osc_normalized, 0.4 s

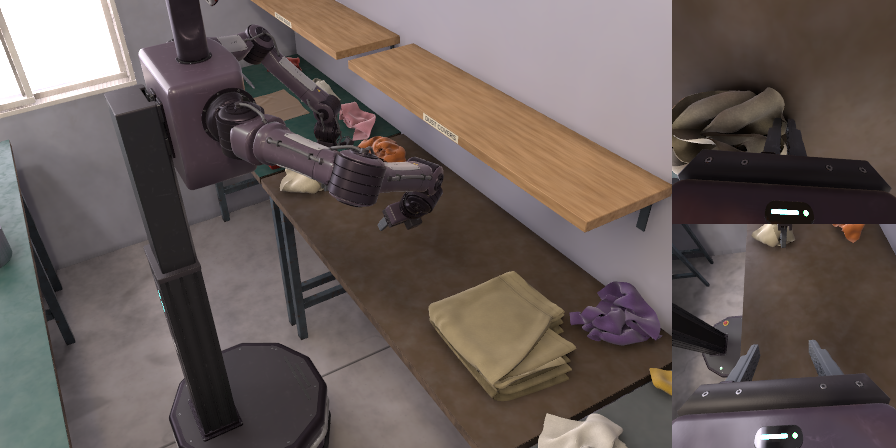R 437 -228 179, 0 65 -76, 100 0 0, 70. L 457 254 14, -8 4 -100, 0 -100 -4, 8. Base. Camera -250 -1391 1176, 33 73 -59, 89 -45 -7

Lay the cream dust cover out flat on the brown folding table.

[0.000, 0.000, 0.000, 0.000, 0.000, 0.000, -0.28, 0.000, 0.028, 0.001, 0.000, 0.000, 0.000, 0.92, 0.000, 0.000, 0.000]
